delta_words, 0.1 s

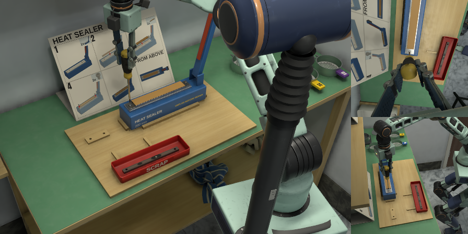R -139 778 1139, 1 100 0, 83 0 -56, 31. Camera 1806, 1 66 75, 100 -2 0

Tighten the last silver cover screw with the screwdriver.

R right 2 up 7 ccw 24 close 31
